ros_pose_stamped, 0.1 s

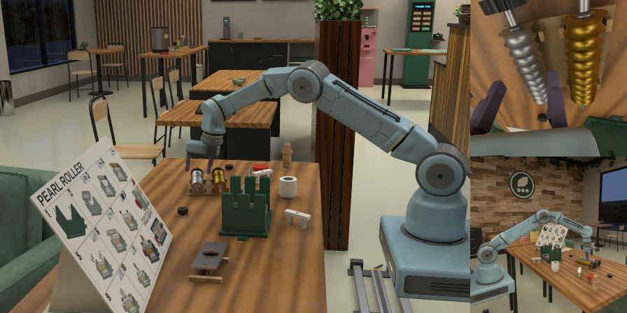R 709 -213 64, 17 4 -99, -96 -22 -17, 57. Base. Camera 399 1298 547, 14 -95 -27, -99 -14 0
pose: {position: {x: 0.7094, y: -0.2133, z: 0.0639}, orientation: {x: -0.780, y: 0.620, z: -0.053, w: 0.068}}
gripper: {position: 0.0567}
base: {forward: 0.0000, left: 0.0000, turn_left: 0.000}

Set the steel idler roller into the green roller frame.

pose: {position: {x: 0.7104, y: -0.2040, z: 0.0462}, orientation: {x: -0.777, y: 0.624, z: -0.052, w: 0.068}}
